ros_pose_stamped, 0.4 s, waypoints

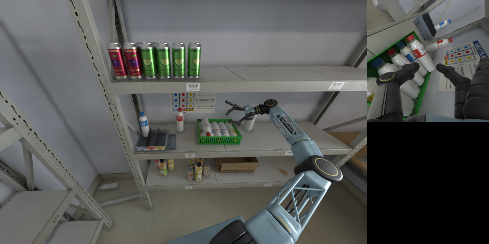R 725 -387 1136, 36 85 -39, 59 12 80, 41, tips 0 -33 176, 30 122 159, 0 31 178, -30 125 157. Base. Head -15 34. Camera 26 179 1651, 80 -22 -56, -27 -96 0
pose: {position: {x: 0.7246, y: -0.3867, z: 1.1360}, orientation: {x: -0.370, y: -0.747, z: -0.552, w: 0.034}}
gripper: {position: 0.0406}
thumb: {thumb_x: 0.0000, thumb_y: -0.0331, thumb_z: 0.1759}
index: {index_x: 0.0303, index_y: 0.1222, index_z: 0.1593}
middle: {middle_x: 0.0000, middle_y: 0.0309, middle_z: 0.1777}
ring: {ring_x: -0.0303, ring_y: 0.1248, ring_z: 0.1569}
base: {forward: 0.0000, left: 0.0000, turn_left: 0.000}
head: {pan: -0.270, tilt: 0.595}

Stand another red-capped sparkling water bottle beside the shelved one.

pose: {position: {x: 0.7082, y: -0.3012, z: 1.1173}, orientation: {x: -0.184, y: -0.860, z: -0.475, w: 0.019}}
gripper: {position: 0.0408}
thumb: {thumb_x: 0.0000, thumb_y: -0.0331, thumb_z: 0.1760}
index: {index_x: 0.0303, index_y: 0.1250, index_z: 0.1566}
middle: {middle_x: 0.0000, middle_y: 0.0311, middle_z: 0.1781}
ring: {ring_x: -0.0303, ring_y: 0.1245, ring_z: 0.1571}
